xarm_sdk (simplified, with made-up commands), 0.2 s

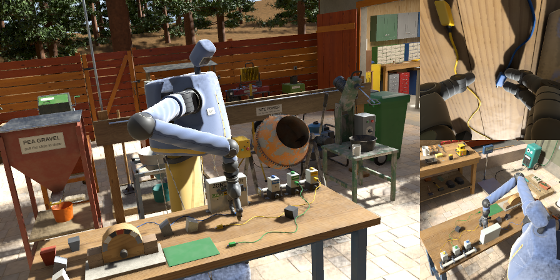R 500 -443 20, 4 4 -100, -65 76 0, 58, tips 0 -42 168, 15 39 168, -15 39 169. Base. Camera 1323 -1892 852, -53 81 -25, 85 52 -9
arm.set_servo_cartesian([500.5, -443.0, 20.3, 179.9, 3.4, -139.5])
arm.set_gripper_position(326)
arm.move_thumb(0.0, -41.6, 168.0)
arm.move_index(15.2, 39.3, 168.4)
arm.move_middle(-15.2, 39.2, 168.5)
base.move(0.0, 0.0, 0.0)

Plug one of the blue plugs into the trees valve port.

arm.set_servo_cartesian([500.4, -443.7, 12.9, 179.9, 3.4, -139.6])
arm.set_gripper_position(278)
arm.move_thumb(0.0, -31.6, 159.0)
arm.move_index(15.2, 38.3, 166.4)
arm.move_middle(-15.2, 40.2, 168.5)
